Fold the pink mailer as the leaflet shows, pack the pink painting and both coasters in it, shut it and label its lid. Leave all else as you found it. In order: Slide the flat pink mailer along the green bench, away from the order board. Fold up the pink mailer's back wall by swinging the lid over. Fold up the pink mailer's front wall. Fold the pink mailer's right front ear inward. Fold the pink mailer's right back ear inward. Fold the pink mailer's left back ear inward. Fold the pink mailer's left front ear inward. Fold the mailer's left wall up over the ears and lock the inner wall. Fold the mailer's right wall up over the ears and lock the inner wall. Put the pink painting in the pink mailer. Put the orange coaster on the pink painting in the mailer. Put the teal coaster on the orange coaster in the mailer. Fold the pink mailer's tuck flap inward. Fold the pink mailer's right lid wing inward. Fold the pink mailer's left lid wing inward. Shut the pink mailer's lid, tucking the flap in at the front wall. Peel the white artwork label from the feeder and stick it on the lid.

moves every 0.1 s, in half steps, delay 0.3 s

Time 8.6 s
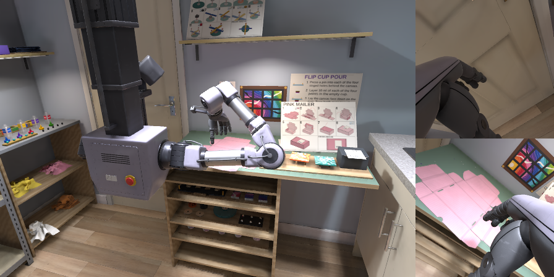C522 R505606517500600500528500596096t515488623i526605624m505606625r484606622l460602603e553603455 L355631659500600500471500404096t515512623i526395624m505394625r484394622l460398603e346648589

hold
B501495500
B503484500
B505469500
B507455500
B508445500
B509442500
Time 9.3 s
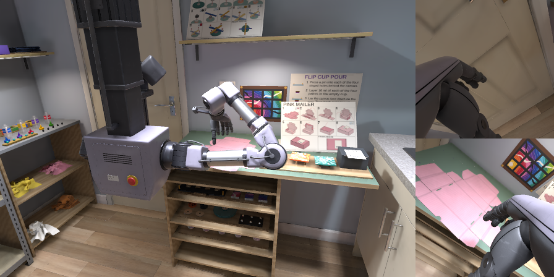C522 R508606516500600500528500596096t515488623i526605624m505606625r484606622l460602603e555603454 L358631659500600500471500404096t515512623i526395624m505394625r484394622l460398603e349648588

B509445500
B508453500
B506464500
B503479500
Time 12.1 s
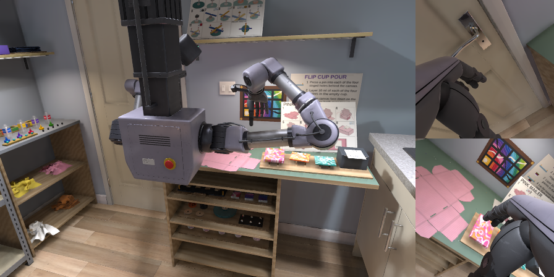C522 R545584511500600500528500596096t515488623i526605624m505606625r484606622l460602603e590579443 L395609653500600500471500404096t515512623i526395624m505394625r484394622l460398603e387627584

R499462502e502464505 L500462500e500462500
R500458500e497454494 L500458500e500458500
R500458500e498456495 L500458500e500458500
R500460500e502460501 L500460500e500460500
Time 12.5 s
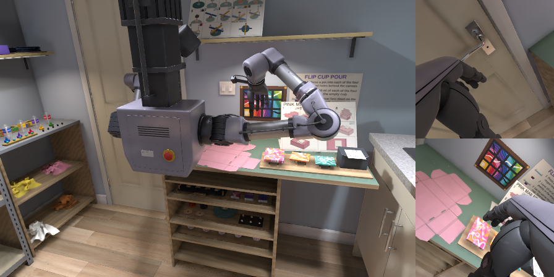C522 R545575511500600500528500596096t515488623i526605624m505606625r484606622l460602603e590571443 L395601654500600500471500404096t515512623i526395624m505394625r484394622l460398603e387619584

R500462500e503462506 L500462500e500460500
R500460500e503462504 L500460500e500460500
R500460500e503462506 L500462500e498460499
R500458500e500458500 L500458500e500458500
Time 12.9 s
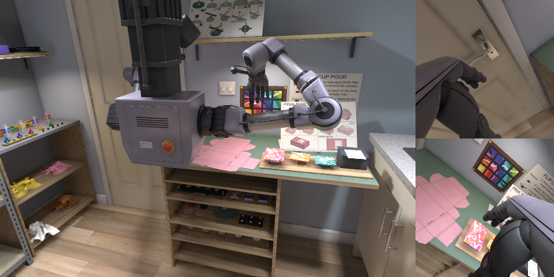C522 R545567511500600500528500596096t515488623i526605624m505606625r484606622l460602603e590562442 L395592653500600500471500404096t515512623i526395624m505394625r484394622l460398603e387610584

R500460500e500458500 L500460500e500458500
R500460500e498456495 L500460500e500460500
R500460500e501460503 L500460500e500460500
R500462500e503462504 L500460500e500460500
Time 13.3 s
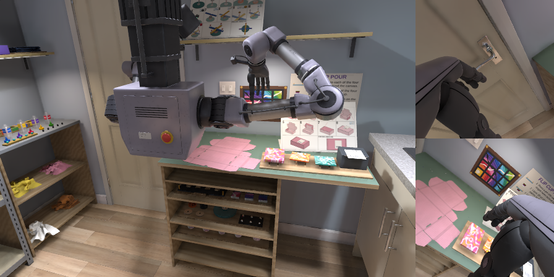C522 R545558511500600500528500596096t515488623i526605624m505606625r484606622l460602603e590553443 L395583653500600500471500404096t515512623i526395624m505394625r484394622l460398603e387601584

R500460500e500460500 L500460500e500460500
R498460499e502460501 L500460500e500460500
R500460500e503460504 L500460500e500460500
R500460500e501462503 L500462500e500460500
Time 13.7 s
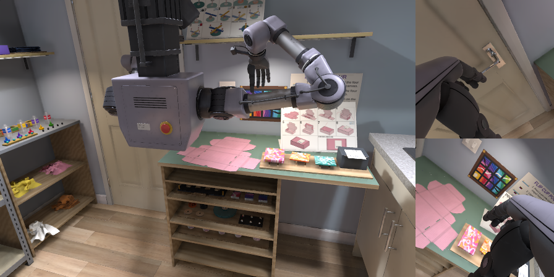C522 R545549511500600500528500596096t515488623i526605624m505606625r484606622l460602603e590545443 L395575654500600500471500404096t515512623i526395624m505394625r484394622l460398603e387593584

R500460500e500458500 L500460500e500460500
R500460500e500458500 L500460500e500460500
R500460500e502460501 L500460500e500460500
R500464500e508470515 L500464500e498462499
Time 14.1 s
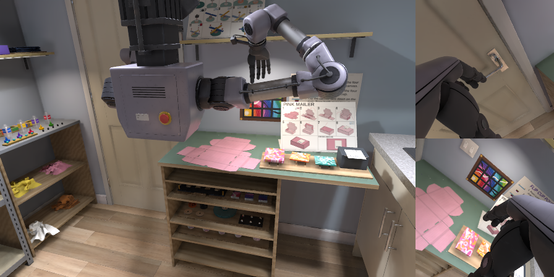C522 R545541511500600500528500596096t515488623i526605624m505606625r484606622l460602603e590536443 L395566653500600500471500404096t515512623i526395624m505394625r484394622l460398603e387584584

R500470500e521488545 L500470500e496466495
R500480500e518494542 L500480500e496476495
R500488500e507492517 L500488500e498486499
hold
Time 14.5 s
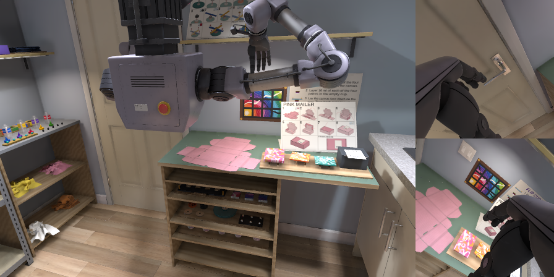C522 R545532511500600500528500596096t515488623i526605624m505606625r484606622l460602603e591528444 L395558653500600500471500404096t515512623i526395624m505394625r484394622l460398603e387576584

hold
hold
L500498500m500504500
Lm500524497r501516501l501505502
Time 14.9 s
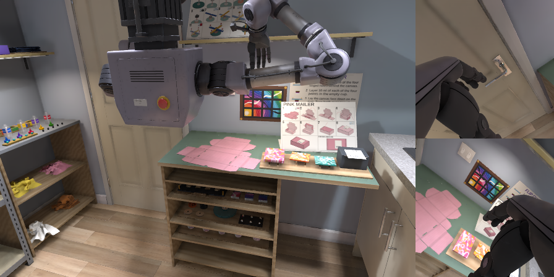C522 R545530511500600500528500596096t515488623i526605624m505606625r484606622l460602603e593527450 L395556654500600500471500404096t515512623i526395624m505394625r484394622l460398603e387572583

Lm500550480r504544492l506528506
Li500501500m500554456r505561465l512556490
Lm500532457r503546448l511556461
Lm500511475l506531454
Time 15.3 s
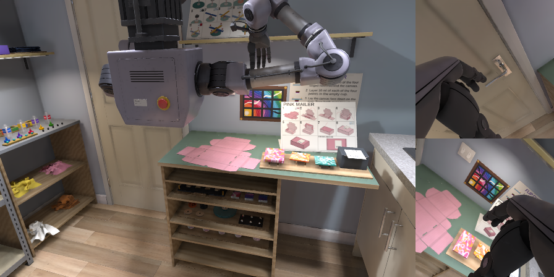C522 R545530511500600500528500596096t515488623i526605624m505606625r484606622l460602603e593528450 L395556654500600500471500404094t515512623i526395624m505411624r485405623l461402605e387572583

Li500499500r500503481l501506471
Lm500501495r500499492l499499489
Lt509498501r500499496l500500496
Lt516491501
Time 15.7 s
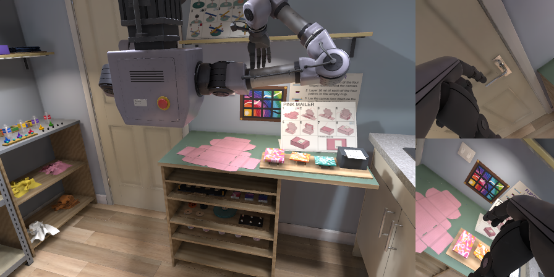C522 R545530511500600500528500596096t515488623i526605624m505606625r484606622l460602603e593528450 L395556654500600500471500404071t515512623i526396624m505456578r489461572l473463566e387572583

Lt516481502
Lt511470502
Lt505468499
Lt502466495
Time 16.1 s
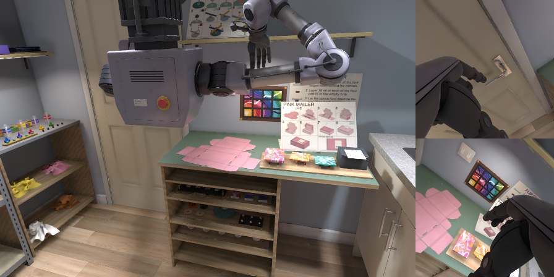C522 R545530511500600500528500596096t515488623i526605624m505606625r484606622l460602603e593527450 L395556654500600500471500404065t527506625i526395625m505456574r489460566l473463560e387572583

Lt501467491
Lt500469487
Lt499472483
Lt499475482
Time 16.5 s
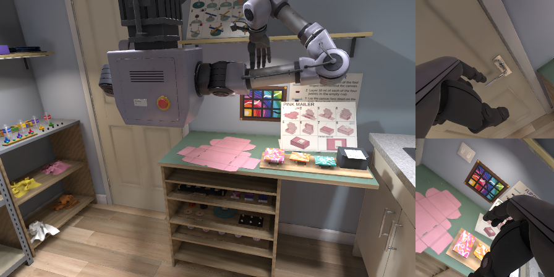C522 R545530511500600500528500596096t515488623i526605624m505606625r484606622l460602603e593527450 L395556654500600500471500404025t535466623i526395625m505456574r489460566l473463560e387572583

Lt499480484
hold
hold
hold
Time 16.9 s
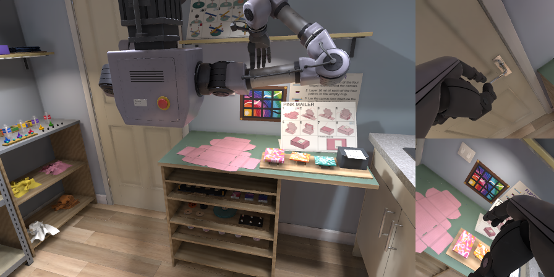C522 R545530511500600500528500596096t515488623i526605624m505606625r484606622l460602603e593527450 L395556654500600500471500404000t534430603i526395625m505456574r489460566l473463560e387572583

Rm500487500r500495501
Rm500461491r502472499l503485506 Lt500500499
Rm500444468r505441477l510455501
Ri500499500m500455454r504443451l512439476
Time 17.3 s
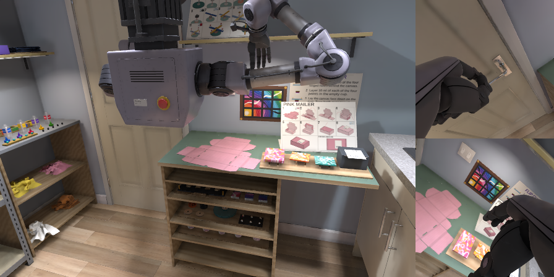C522 R545530511500600500528500596096t515488623i526605624m505606625r484606622l460602603e593527450 L395556654500600500471500404000t533422596i526395625m505456574r489460566l473463560e387572583

Rm500479461r502469452l508456453
Rr500493470l503483461
Ri500501500r500500490
Rr500500495l500500495
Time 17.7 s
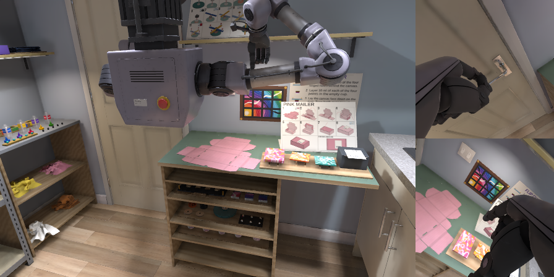C522 R545530511500600500528500596072t515488623i526604625m505545586r489541586l472544592e593527450 L395556654500600500471500404000t533422595i526395625m505456574r489460566l473463560e387572583

Rt516509501l500500497
Rt516513502
Rt516528502
Rt507530501
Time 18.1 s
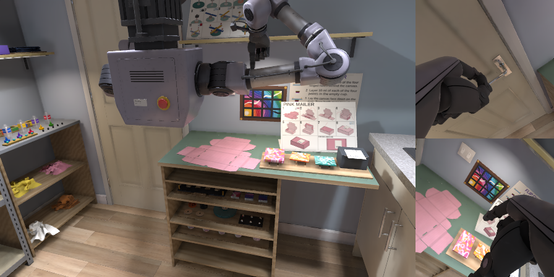C522 R545530511500600500528500596071t516488623i526605624m505544575r489540567l473537562e593527450 L395556654500600500471500404000t533422595i526395625m505456574r489460566l473463560e387572583

Rt503534496
Rt501533492
Rt500532488
Rt500529484
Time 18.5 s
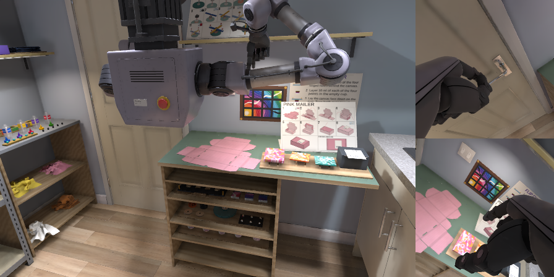C522 R545530511500600500528500596040t534519626i526605625m505544575r489540566l473537561e593527450 L395556654500600500471500404000t533422595i526395625m505456574r489460566l473463560e387572583

Rt499526483
Rt499522482
Rt499515488
hold
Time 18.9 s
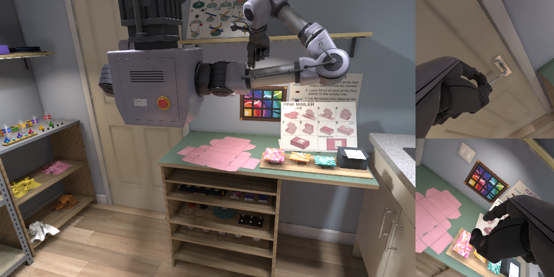C522 R545530511500600500528500596000t534560611i526605625m505544575r489540566l473537561e593527450 L395556654500600500471500404000t533422595i526395625m505456574r489460566l473463560e387572583

hold
Rt500501499
R499500502501502503500
R499500506502504505500
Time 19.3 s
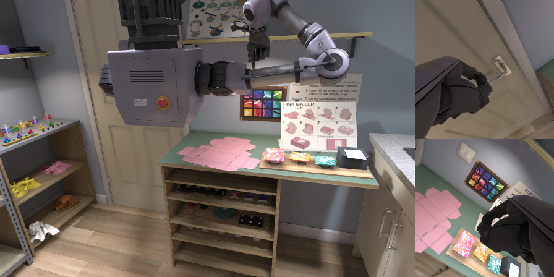C522 R545530511500600500528500596000t533578596i526605625m505544575r489540566l473537561e593527450 L395556654500600500471500404000t533422595i526395625m505456574r489460566l473463560e387572583

R500498509501508510500
R500496513502512513500
R499496518504516518500
R500496521504522523500
R499494527504524527500
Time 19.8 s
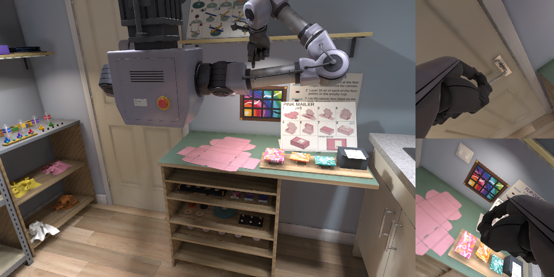C522 R545530512496600501531500595000t533578596i526605625m505544575r489540566l473537561e594528451 L395556654500600500471500404000t533422595i526395625m505456574r489460566l473463560e387572583

R501494528503528531500
R500494534504532534500
R502494538504536539500
R506494540502540542500
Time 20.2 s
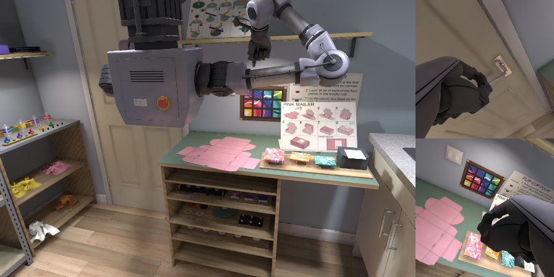C522 R544529517480598505545504589000t533578596i526605625m505544575r489540566l473537561e594529452 L395556653500600500471500404000t533422595i526395625m505456574r489460566l473463560e387572583

R505494549502544547500
R511496547498548549500e502512513
R515498552497552551500e505522523
R518500555495556554500e505526528
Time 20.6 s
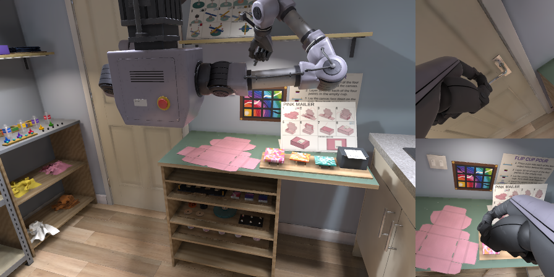C522 R543527526456588516563518575000t533578596i526605625m505544575r489540566l473537561e596533460 L395556654500600500471500404000t533422595i526395625m505456574r489460566l473463560e387572583

R521506557493560558500e503530529
R526512557491560559500e501532528
R530516557488562560500e501534528
R535522560484566562500e499536527
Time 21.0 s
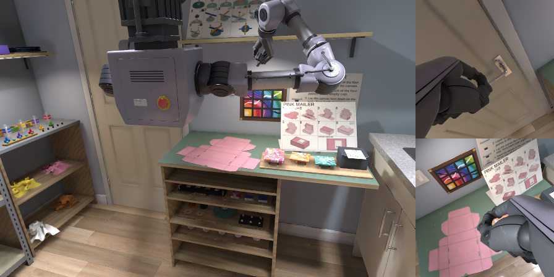C522 R546526537435567535574547547000t533578596i526605625m505544575r489540566l473537561e597537464 L395556654500600500471500404000t533422595i526395625m505456574r489460566l473463560e387572583

R537530557480568562500e497536526
R538540555477570563500e496540525
R540548552474572564500e495542522
R542556548472574564500e493544521
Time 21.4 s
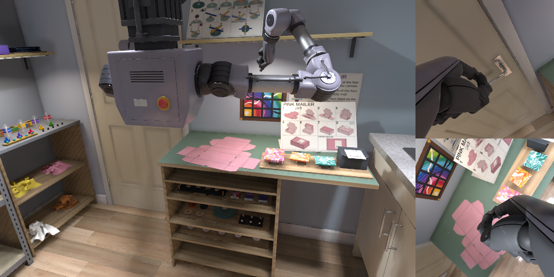C522 R552528551433541562558581510000t533578596i526605625m505544575r489540566l473537561e597545470 L395556654500600500471500404000t533422595i526395625m505456574r489460566l473463560e387572583

R541562543470572563500
R537570536467572561500
R535578533463574560500
R530580525462572557500
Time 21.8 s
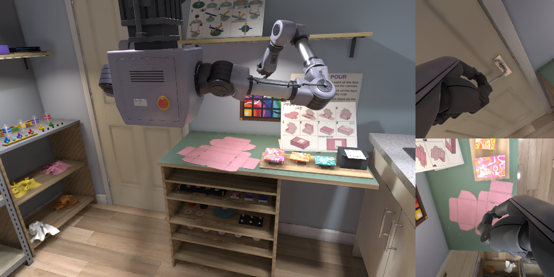C522 R561538563456528586510596474000t533578596i526605625m505544575r489540566l473537561e596554475 L395556654500600500471500404000t533422595i526395625m505456574r489460566l473463560e387572583

R524584518462570557500
R520586513461566554500
R515588510461564551500
R509586505460564549500
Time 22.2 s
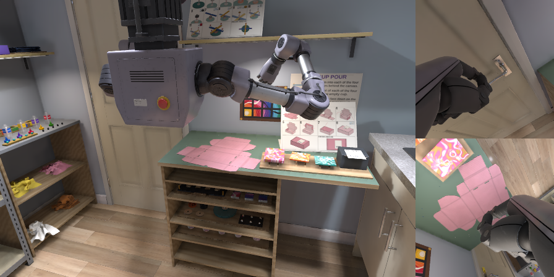C522 R570554571490539591451578461000t533578596i526605625m505544575r489540566l473537561e593564478 L395556654500600500471500404000t533422595i526395625m505456574r489460566l473463560e387572583

R504584500459562546500
R500580496458558543500
R497578494459556542500
R493574492461552538500
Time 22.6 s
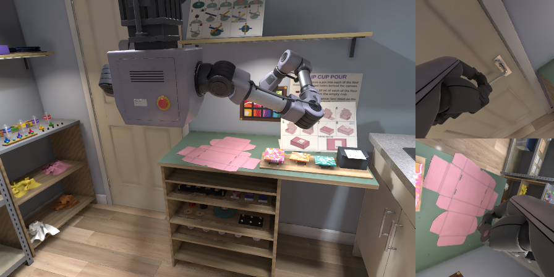C522 R574574572512565575411541479000t533578596i526605625m505544575r489540566l473537561e589573479 L395556654500600500471500404000t533422595i526395625m505456574r489460566l473463560e387572583

R490568493466548534500
R489564492467546532500
R490556490470540527500
R489550492471536523500
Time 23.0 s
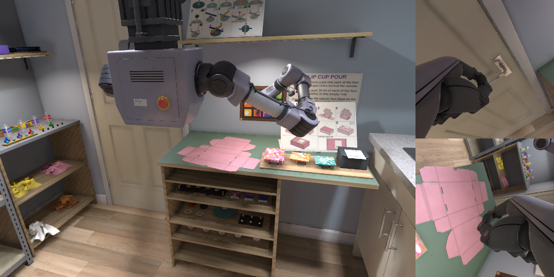C522 R574592570513587547401509511000t533578596i526605625m505544575r489540566l473537561e585581479 L395556653500600500471500404000t533422595i526395625m505456574r489460566l473463560e387572583

R489544492474532522500
R490536493478526520500
R492530493482522515500
R493524496485518510500
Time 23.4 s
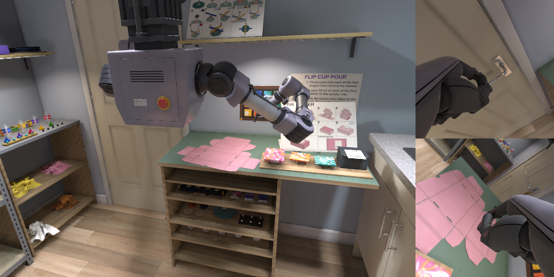C522 R571605567505597522408495540000t533578596i526605625m505544575r489540566l473537561e581586478 L395556654500600500471500404000t533422595i526395625m505456574r489460566l473463560e387572583

R495518497489512508500
R496510498494508506500
hold
R499500497
